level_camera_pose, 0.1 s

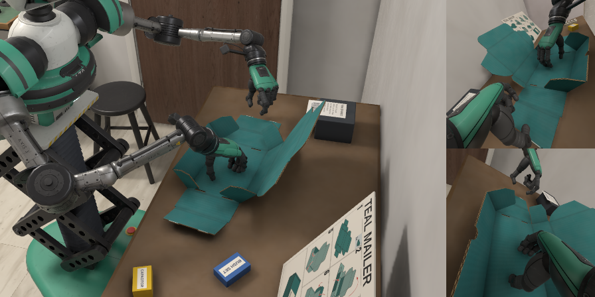R -17 844 952, 0 100 0, 77 0 64, 51, tips 15 11 124, 21 76 125, 4 78 125, -12 80 122, -28 82 109. L 84 805 1184, -12 97 -22, -44 14 89, 35, tips 15 -12 112, 15 -81 113, 6 -43 74, -10 -40 66, -22 -39 60. Base. Camera 861, -1 63 78, 100 2 0
R496711488500600500577500564051t500500500i500500500m500500500r500500500l500500500 L521701546488597478456514589035t500500500i500500500m500500500r500500500l500500500 B500500500

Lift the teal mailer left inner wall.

R495715488499600500577501564036t500506500i500501500r500499500 L521701547489598482471514595035t499500499
